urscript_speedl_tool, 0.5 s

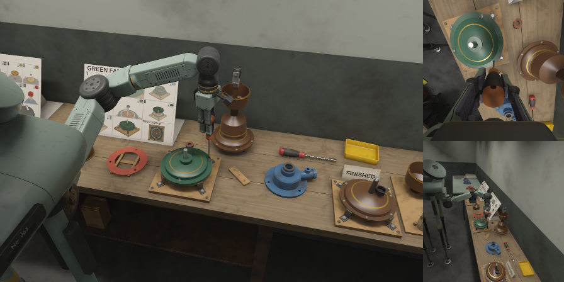R -6 708 912, 0 100 0, 45 0 89, 30. Base. Camera 934, 0 65 76, 100 -1 0

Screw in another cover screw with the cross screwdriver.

speedl(in_tool([0.000, 0.000, -0.013, 0.01, 0.01, -0.26]), a=5)
rq_move(209)
set_base([0.000, 0.000, 0.000])
